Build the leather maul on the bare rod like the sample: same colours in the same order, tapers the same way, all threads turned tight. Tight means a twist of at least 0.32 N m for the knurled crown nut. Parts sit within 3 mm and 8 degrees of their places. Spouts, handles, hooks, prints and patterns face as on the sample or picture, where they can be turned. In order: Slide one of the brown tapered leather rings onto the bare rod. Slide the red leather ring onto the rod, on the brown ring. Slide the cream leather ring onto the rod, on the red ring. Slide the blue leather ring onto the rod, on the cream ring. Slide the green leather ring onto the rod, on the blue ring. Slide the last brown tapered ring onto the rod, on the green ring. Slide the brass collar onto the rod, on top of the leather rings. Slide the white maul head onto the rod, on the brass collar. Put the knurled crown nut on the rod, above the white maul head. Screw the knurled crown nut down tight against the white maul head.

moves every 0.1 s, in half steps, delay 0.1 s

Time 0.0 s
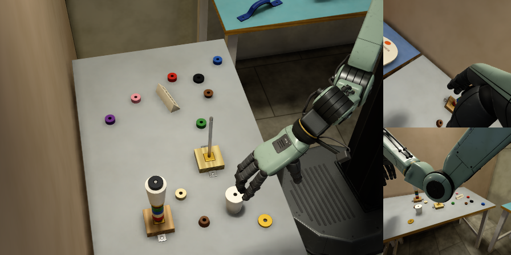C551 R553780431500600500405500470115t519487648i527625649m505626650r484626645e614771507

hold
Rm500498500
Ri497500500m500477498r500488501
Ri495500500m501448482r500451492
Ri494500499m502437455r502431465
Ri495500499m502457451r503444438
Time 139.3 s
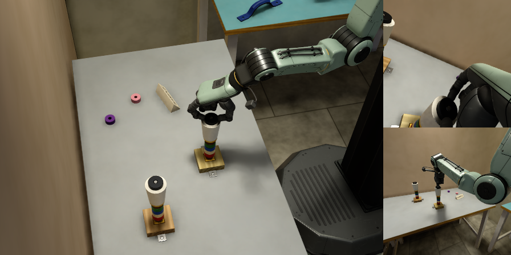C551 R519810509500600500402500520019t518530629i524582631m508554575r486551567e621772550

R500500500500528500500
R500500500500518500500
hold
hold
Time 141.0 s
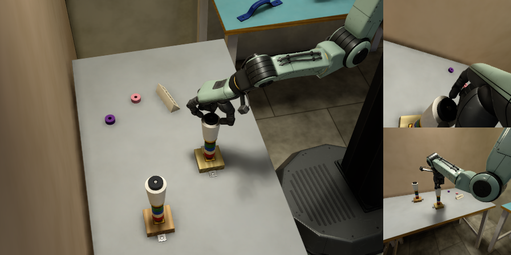C551 R519810509500600500407500537030t521522629i522590630m508552586r486548577e619772548

R505456504500496500500r500500502
R514444508500490500500
R528450512500480500500
R539464518500472500500m499500501
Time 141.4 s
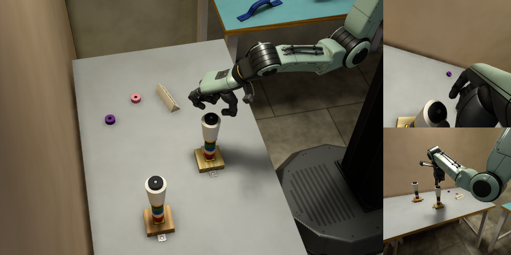C551 R521800510500600500405500532029t521523629i522590630m508553589r486548580e619772548

R544472519501470498500
R542476519501470498500
R533482516500474500500
R524488511500482500500
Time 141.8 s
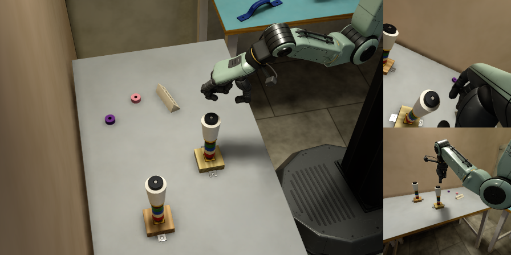C551 R530794514500600500400500510029t521523629i522590630m507553590r486548580e627774554

R513494504501490498500
hold
R500500500
hold
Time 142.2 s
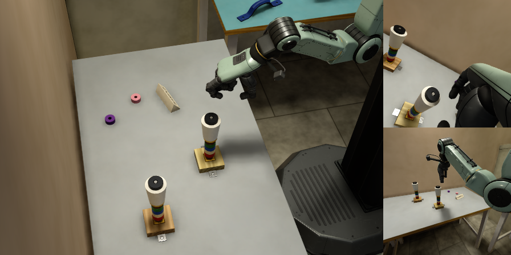C551 R533792515500600500400500503029t521523629i522590630m507553590r486548580e630775556

hold
hold
hold
hold
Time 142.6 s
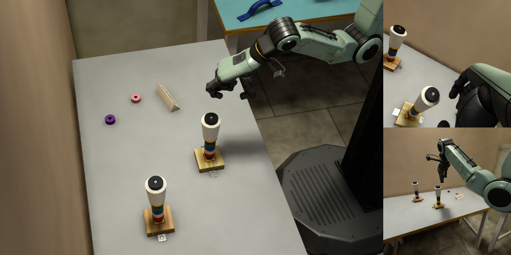C551 R533792515501600500400500503029t521523629i522590630m507553590r486548580e630775556

hold
hold
hold
hold
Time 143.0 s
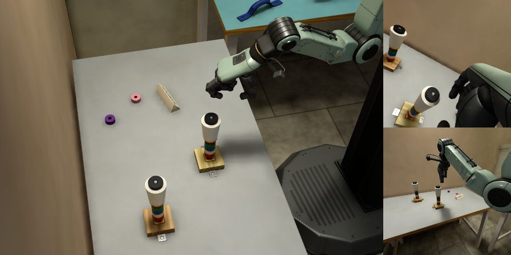C551 R533792515501600500400501503029t521523629i522590630m507553590r486548580e630775556

done
